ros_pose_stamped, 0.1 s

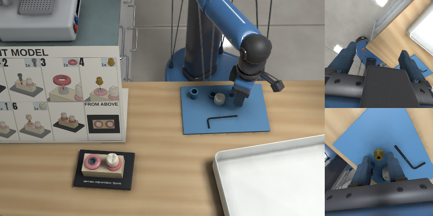R 376 -277 56, 0 0 -100, 51 -86 0, 36. L 638 -2 267, 0 0 -100, 0 -100 0, 94. Base. Camera 758 -809 1039, -42 28 -86, 56 83 -1
right_pose: {position: {x: 0.3759, y: -0.2768, z: 0.0559}, orientation: {x: 0.965, y: 0.262, z: 0.001, w: 0.000}}
right_gripper: {position: 0.0358}
left_pose: {position: {x: 0.6378, y: -0.0017, z: 0.2667}, orientation: {x: -1.000, y: 0.000, z: 0.000, w: 0.000}}
left_gripper: {position: 0.0940}
base: {forward: 0.0000, left: 0.0000, turn_left: 0.000}

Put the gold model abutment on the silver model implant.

right_pose: {position: {x: 0.3751, y: -0.2766, z: 0.0426}, orientation: {x: 0.965, y: 0.263, z: 0.001, w: 0.000}}
